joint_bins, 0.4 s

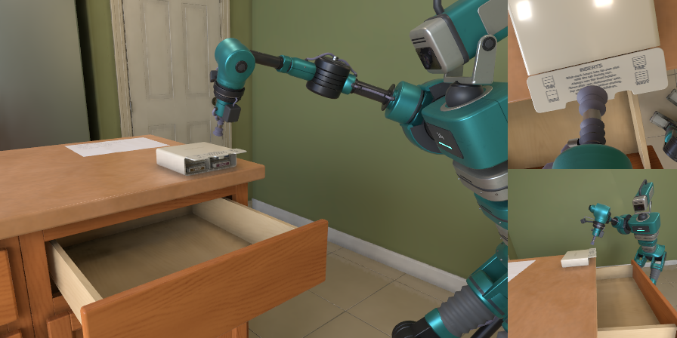R joints 140 3 -99 38 -97 96 76, 621 -57 1013, 29 -30 -91, -71 -70 1, 40. Torso joints 345. Camera 455 845 1156, 9 -97 -25, -100 -9 0

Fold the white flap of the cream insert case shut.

126 129 128 130 127 126 130 255 128
